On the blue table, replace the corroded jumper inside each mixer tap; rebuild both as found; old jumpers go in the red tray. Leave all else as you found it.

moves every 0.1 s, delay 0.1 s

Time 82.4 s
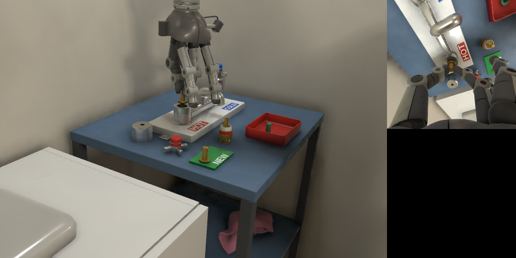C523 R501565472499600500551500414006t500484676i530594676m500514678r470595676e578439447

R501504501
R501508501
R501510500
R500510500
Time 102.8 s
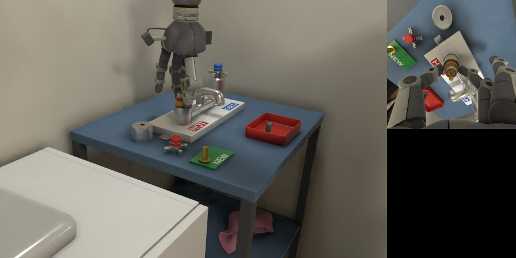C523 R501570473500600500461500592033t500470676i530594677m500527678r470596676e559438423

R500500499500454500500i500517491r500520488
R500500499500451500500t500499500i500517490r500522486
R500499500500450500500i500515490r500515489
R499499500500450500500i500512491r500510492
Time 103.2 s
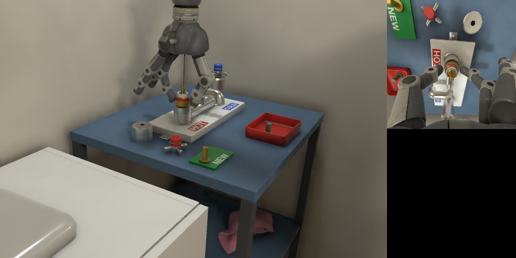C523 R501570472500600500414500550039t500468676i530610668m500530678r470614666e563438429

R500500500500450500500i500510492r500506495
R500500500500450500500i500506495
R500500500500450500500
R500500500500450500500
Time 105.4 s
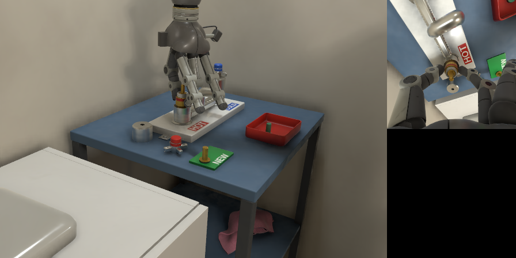C523 R501570472500600500551500414031t500471676i530622659m500525678r470624657e577442450

R501500500500504500500t500501500m500499500
R500500500500506500500t500502499i500502498m500494498r500499501
R500500500500514500500t500506498i500498501m500488496r500495504
R500500500500524500500t500509497i500494505m500484495r500493506
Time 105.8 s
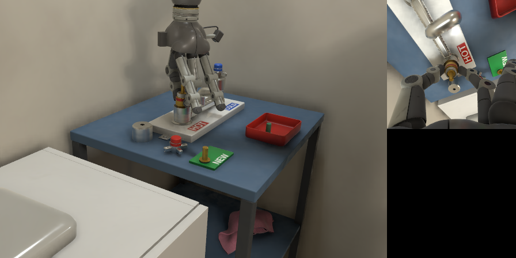C523 R501570472500600500547500412028t500473676i530622660m500524679r470624657e576442449

R500499500500536500500i500492506m500485495r500493506e492495487
R500499500500546500500t500509497i500494504m500485495r500492506
R500500500500549500500i500496503r500492506
R500499500500550500500i500499501r500492506
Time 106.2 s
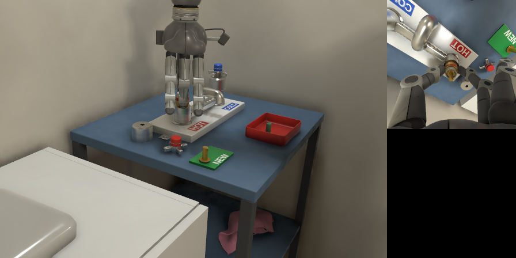C523 R501570472500600500495500400026t500473676i530610669m500523678r470616664e573440445

R500499500500550500500r500492505
R500499500500550500500
R500499501500550500500
R500500501500550500500i500499500r500495502
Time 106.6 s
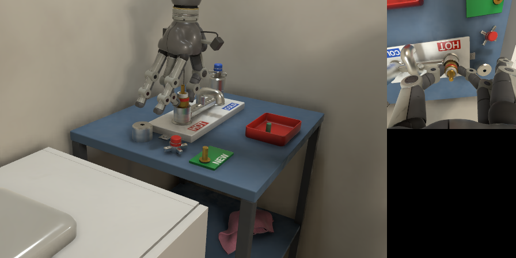C523 R500571472500600500427500432026t500474675i530608670m500523678r470606671e570439439

R500499501500550499500r500494503
R501499501500550499500i500499500r500494503
R501500501500550500500i500495503r500494503
R501499500500550500500i500493504r500495502
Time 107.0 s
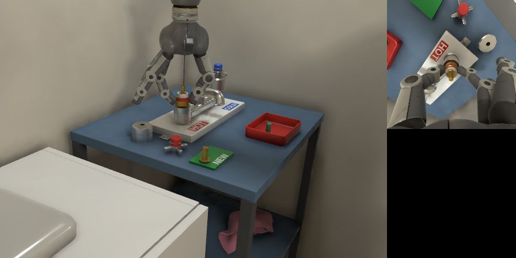C523 R500571472500600500400500502026t500474675i530607670m500523678r470600674e565438433

R501499500500549500500
R501500501500549500500
R501499500500546500500
R501499500500541499500i500498501r500499500
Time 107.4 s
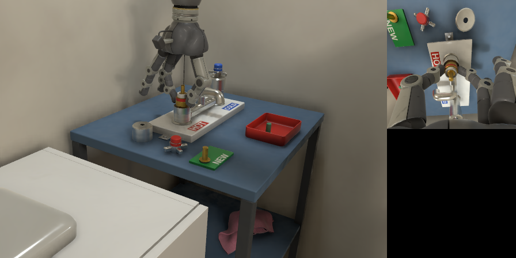C523 R500571473499600500423500563026t500474675i530601674m500523678r470595676e561438427

R501500500500531499500
R501500500500521500500t500507498m500489496
Rt500502499i500501500m500496499r500501500
R501499500500501500500t500499500m500501500
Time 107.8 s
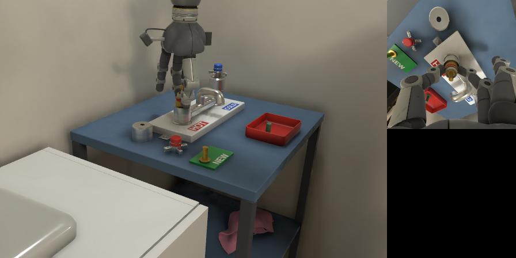C523 R500571473500600500471500596026t500474675i530599675m500523678r470594676e558439422

R501499500500497500500t500498500m500502500
R501500500500494500500t500497500m500503500
R500500500500485500500t500496500m500504500
R500500500500475500500t500495500i500510494m500505500r500514492
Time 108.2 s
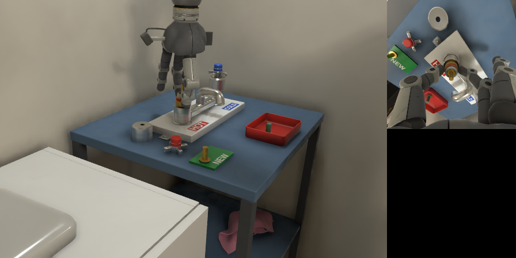C523 R501571473500600500468500595031t500471676i530601675m500525678r470595676e559438423

R500500500500464500500t500498500i500511493r500520489
R500500500500455500500t500499500i500518487r500520488
R499499500500450500500r500516489
R499499500500449500500i500510492r500510492
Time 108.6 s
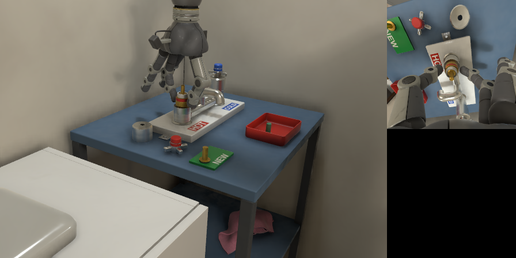C523 R501571473500600500432500573039t500468676i530609669m500530678r470610668e562438427

R500500499500450500500i500507494r500507494
R501500499500450500500
R500500500500450500500r500504497
R500500500500450500500i500502498
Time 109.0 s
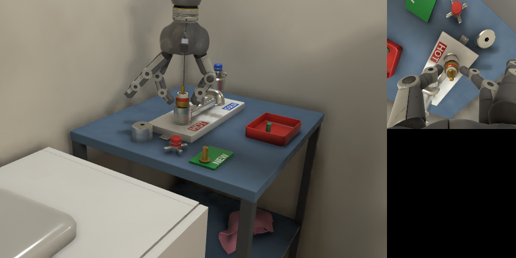C523 R501571472500600500400500504039t500468676i530622659m500530678r470622660e566438434

R500500500500450500500r500502498
R500500500500450500500r500501499
R500500500500451500500
R500500500500451500500
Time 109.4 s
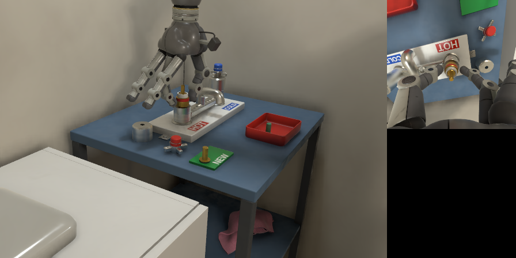C523 R500570472500600500433500426039t500468676i530624657m500530678r470625657e570439440

R501500500500450500500
R501500500500451500500
R500500500500454500500
R500500500500459500500t500504500m500495500
